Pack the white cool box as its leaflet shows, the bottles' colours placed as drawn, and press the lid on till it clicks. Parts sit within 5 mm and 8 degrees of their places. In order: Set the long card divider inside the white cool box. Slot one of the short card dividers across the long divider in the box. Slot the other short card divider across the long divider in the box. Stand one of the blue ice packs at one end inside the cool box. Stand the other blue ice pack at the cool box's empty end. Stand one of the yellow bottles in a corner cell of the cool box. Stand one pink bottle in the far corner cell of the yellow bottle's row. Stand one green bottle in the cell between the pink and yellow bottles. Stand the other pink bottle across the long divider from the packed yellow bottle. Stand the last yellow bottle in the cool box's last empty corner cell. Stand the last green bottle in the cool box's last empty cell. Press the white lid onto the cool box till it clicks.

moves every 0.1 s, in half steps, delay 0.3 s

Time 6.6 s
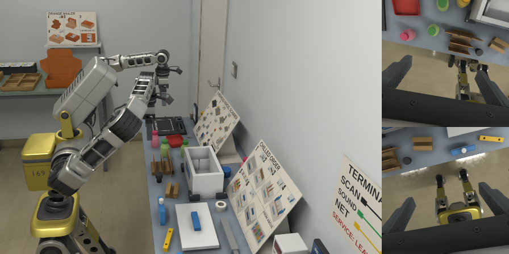C527 R465673571500600500516500401110e455630501 L472676665500600500517500401110e401637667

hold
L487504499
L465510496
L435516494
L407520492
L390526489
L384528489
L402526490
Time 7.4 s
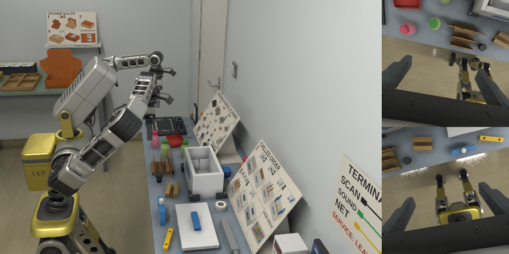C527 R465673571500600500517500401110e455630501 L462679664500600500517500401110e394639670

L432520494
L451516499
L456514499e475540509
L456514499e466522500
L458518503e462518496
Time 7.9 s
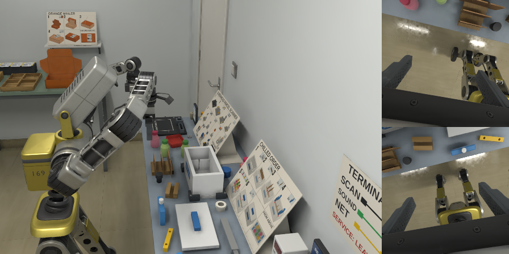C527 R465673571500600500517500401110e455630501 L437685662501600500516500401110e374659681

L467530513e460520494
L477538523e448498485
L479542527e441476475
L477546528e441468469
L486562542e453478473
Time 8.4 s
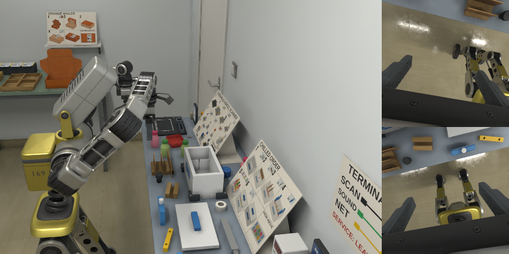C527 R465673571500600500516500401110e455631501 L427691664501600500516500401110e366667682

L494576557
L497566551
L499546535
L500522517
hold
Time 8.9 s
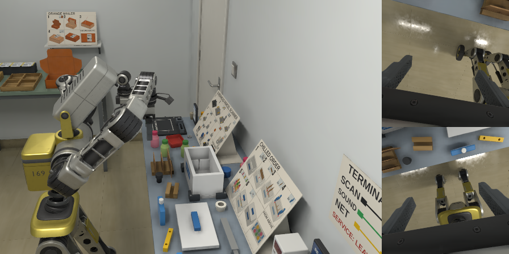C527 R465673571500600500516500401110e455631501 L424707675500600500516500401110e353662675

hold
hold
Le500508503
L500500500e503524508
Le504536513
Le507538513
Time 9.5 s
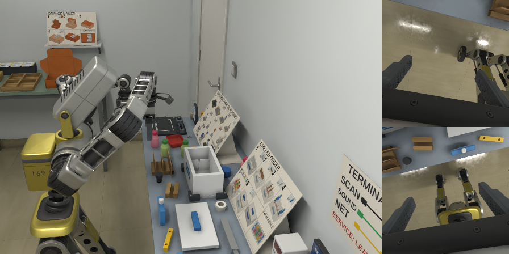C527 R465673571500600500517500401110e455630501 L424711678500600500517500401110e352662675

Le506538511
Le507534510
hold
hold
hold
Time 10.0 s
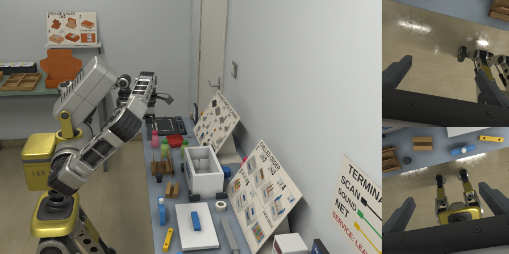C527 R465673571500600500517500401110e455630501 L424712678500600500517500401110e353671677

L521508487500516500460
L547520473500536500460
L576532460500558500460
L597540448500576500460
L607546440500584500475
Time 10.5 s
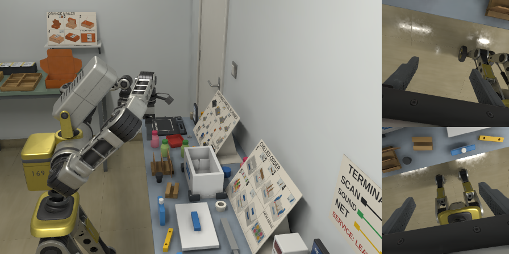C527 R465673571500600500517500401110e455630501 L427713677500600500508500400074e355673679

L610546438500586500500
L610546438500586500500e632552498
L612546439501586499500
L610544440500586497500
L602542443499580499500
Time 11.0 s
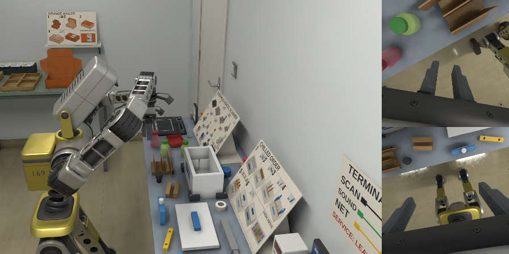C527 R465673571500600500517500401110e455630501 L453724662499600500440499420024e384685686

L579534455500562500500
L555522470501542499500
L527510487500522497500
hold
hold
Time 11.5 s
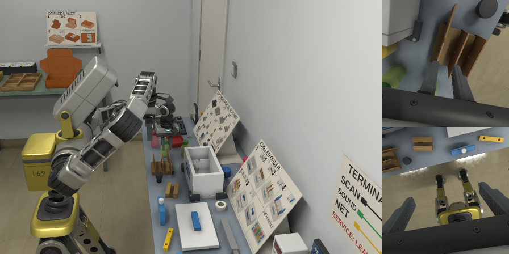C527 R465673571500600500517500401110e455630501 L479735647498600500403499477024e415696678

hold
L501516501
L503532503
L501544504501498499500
L500546503
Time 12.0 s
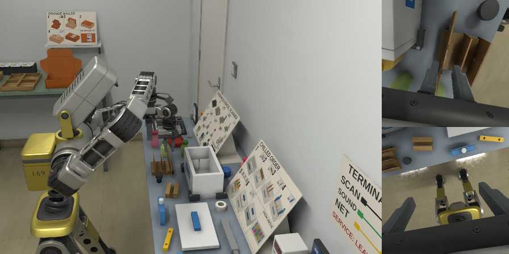C527 R465673571500600500517500401110e455631501 L481736646500600500401500483024e417696676

L500540500
L500532500
L500518500
L500506500
hold
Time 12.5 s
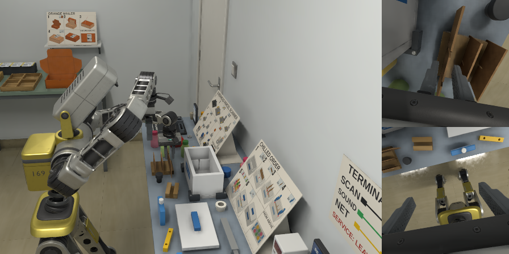C527 R465673571500600500517500401110e455631501 L481747647500600501402500482024e416700676

hold
L500500500500500500476
hold
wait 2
L500484500
L500456500
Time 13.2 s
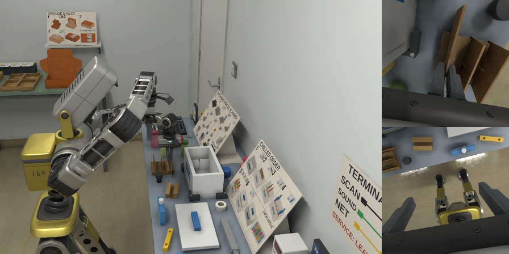C527 R465673571500600500517500401110e455631501 L481748647500600501402500482002e416701676

L500424500
L500398500e516456501
L507386493e524436499
L521384484499502501500e535420490
Re499498499 L547408467e554418472
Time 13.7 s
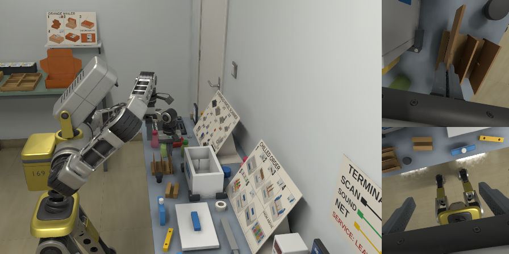C527 R465673571500600500517500401110e455631501 L481739647501600501402501482002e417698677

L576444449e576438449
L597474436e592466428
L606492431e592480414
L605500432
L600502433
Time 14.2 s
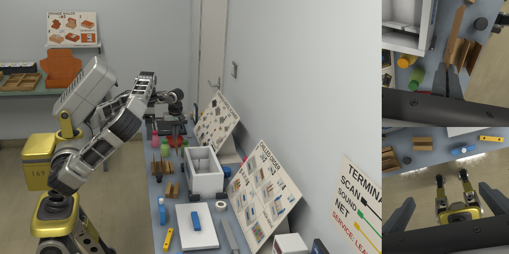C527 R465673571500600500517500401110e455630501 L491714640500600500401500483002e429680671

L586502442
L562504457
L538504476
L517504491
hold
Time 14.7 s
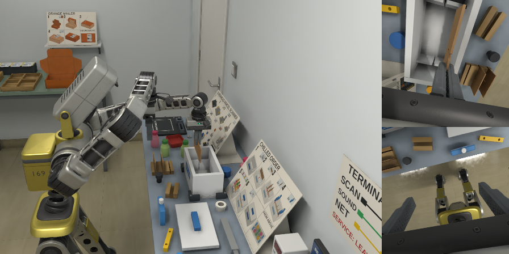C527 R465673571500600500517500401110e455630501 L517712622499600500401499483002e451675644

hold
hold
L500520500
L500540500501500501500
L501556501
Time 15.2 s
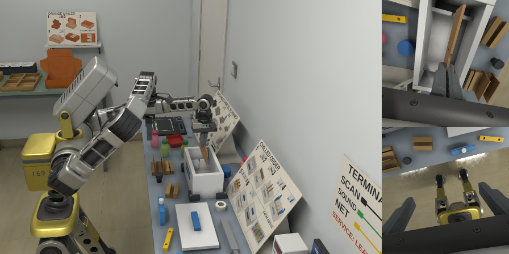C527 R465673571500600500517500401110e455630501 L522713619500600500401500483002e454674637

L500560500
L500558500
L500552500
L500546500
L500542500
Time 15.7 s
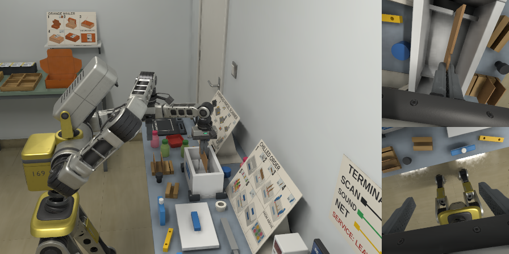C527 R465673571500600500517500401110e455630501 L522723619500600501401500483002e454680638

L500544500e500514503
L500548500
L500546500
L500542500
L500532500
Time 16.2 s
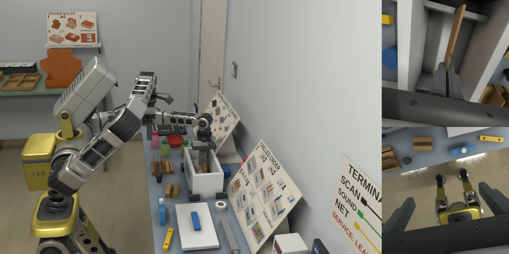C527 R465673571500600500516500401110e455631501 L522737619499600501401500483002e453686639

L500518500
L500508500
hold
hold
hold
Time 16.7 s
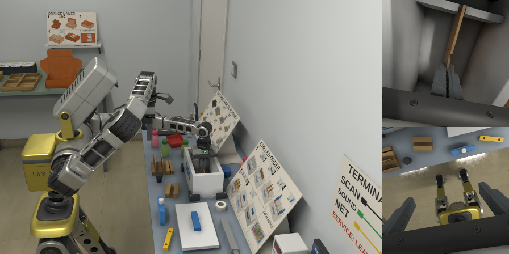C527 R465673571500600500517500401110e455631501 L522746619500600501401500483002e453690639

L500500500500500500522
hold
hold
hold
L500484500
L500454500
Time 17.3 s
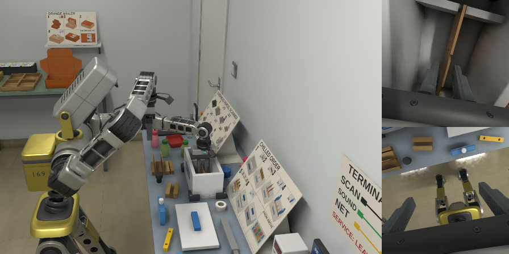C527 R465673571500600500517500401110e455631501 L522746619500600501401500483024e453691639

L500424500
L500404500
L489402506
L468418518
L441452537e458482576
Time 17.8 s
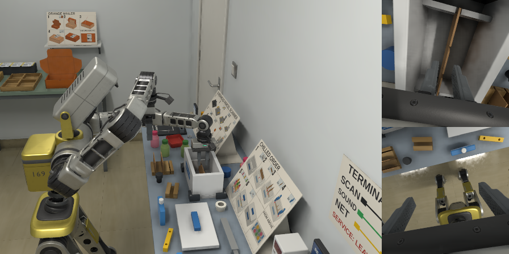C527 R465673571500600500517500401110e455631501 L522735619500600501401500483024e453686639

L417492550e439500601
L403516558
L395524562499500501500
L393526562
L391524561499500501500
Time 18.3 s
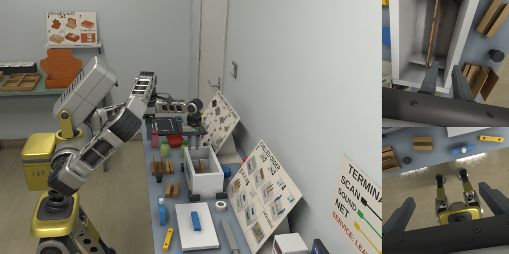C527 R465672571500600500517500401110e455630501 L508721627500600501401501483024e445680654

L395526560
L401530557499500501500
L421538545
L453544527
L482538510
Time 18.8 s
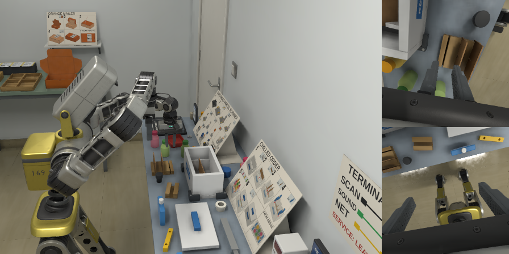C527 R465673571500600500517500401110e455630500 L480727644501600500401501483024e420685676

hold
hold
hold
L500518500
L500534500500498500500
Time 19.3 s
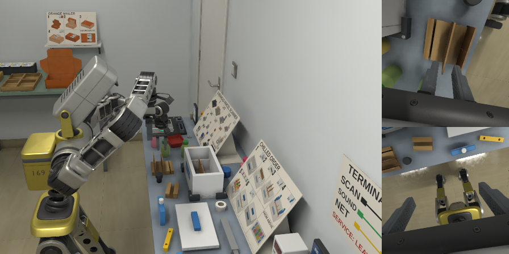C527 R465673571500600500516500401110e455630500 L471735649500600500401500483024e407687682

L500544500
L500546500
L499544499
L499534499
L500518500
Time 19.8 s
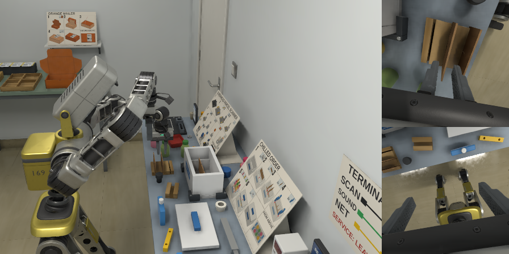C527 R465673571500600500517500401110e455630501 L471742649500600500402500483024e407689682

hold
hold
L500500500
L500500500500500500476
hold
hold
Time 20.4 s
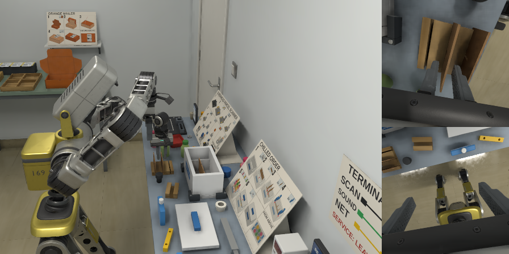C527 R465673571500600500517500401110e455630501 L471748649500600500402500483024e407691682

hold
L500496500
L500470500
L500440500500496500500e500478503
L500410500499476499500e504466501
L503390497497452500500
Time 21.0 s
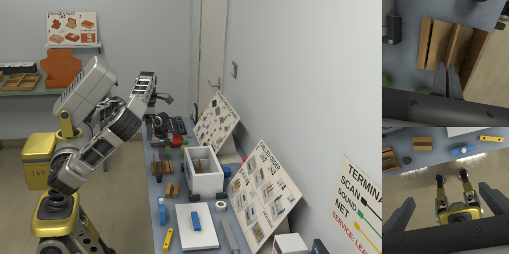C527 R465673571500600500517500401110e455630501 L471748649500600500402500483002e407691682

L517384486496436499500
L535392470496430499500
L562422449496430499500
L585456432496432499500
L599478423497434497500
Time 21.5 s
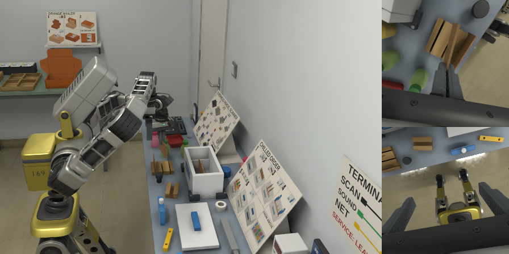C527 R465673571500600500517500401110e455630501 L472724648502600498412501453002e409684681

L602484421497436494500
L602488421499438493500e585476423
L600490422500440494500
L599494423500440494500
L589502431500440494500
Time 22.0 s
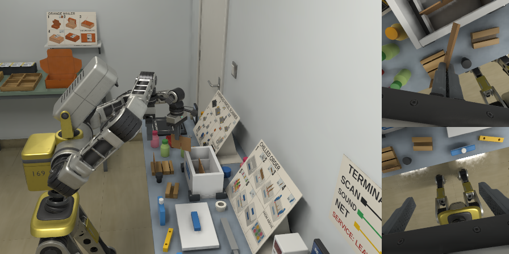C527 R465673571500600500517500401110e455630501 L494711630505600497456499410002e433679667

L561520456500450494500
L531534480500466494500
L511528497500482497500
L503512500
hold
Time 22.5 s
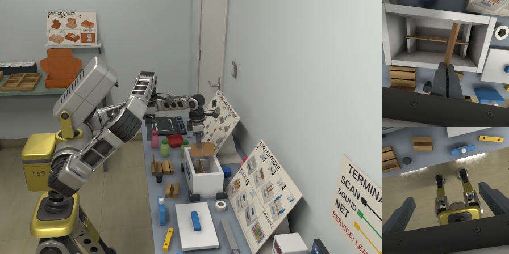C527 R465673571500600500517500401110e455630501 L517710611509600501508500400002e451674644

hold
L499516499501500499500
L499528499
L494526500
L492518500
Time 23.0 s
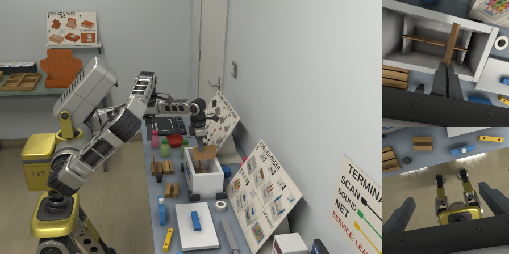C527 R465673571500600500517500401110e455630501 L519714611510599501516500401002e451676643

L497518500499500507500
L504524501497500514500
L506536500497500514500
L506544500499500510500
L504548501500500506500
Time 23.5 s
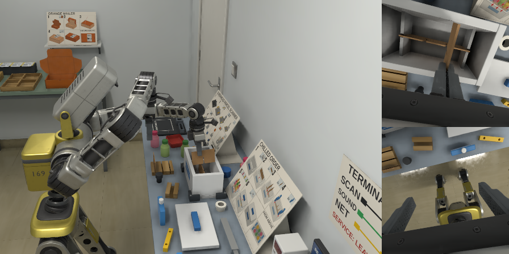C527 R465673571500600500517500401110e455630501 L518720611509600502517500401002e451679644

L503550500
L501554501e496522504
L500558500e496524504
L500556500e499524501
L500552500e501522499
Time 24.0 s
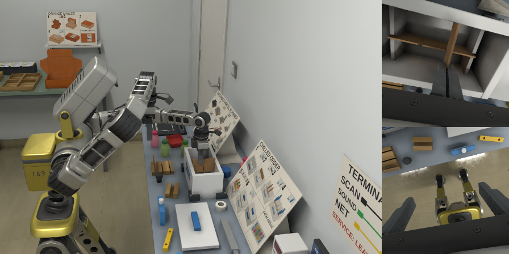C527 R465673571500600500517500401110e455630501 L519731611500600501517501401002e453685640

L500534500
L500520500
hold
hold
hold
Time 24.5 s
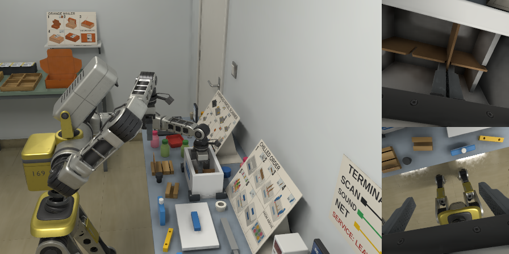C527 R465673571500600500517500401110e455630501 L519745611500600501517501401002e453690640

L500502500500500500522
hold
hold
hold
L500484500
L500458500
